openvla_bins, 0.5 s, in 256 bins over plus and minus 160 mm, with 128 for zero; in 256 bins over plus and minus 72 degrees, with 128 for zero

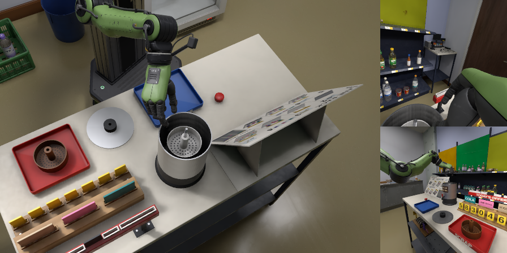R -54 -28 1040, 24 70 67, -38 70 -60, 22, tips 15 21 124, 15 72 126, 6 44 74, -10 40 66. Base. Camera 2058, 9 -47 -88

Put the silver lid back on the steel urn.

69 113 172 114 70 114 58 128 128 128 128 128 128 128 128 128 128 128 128 128 128 128
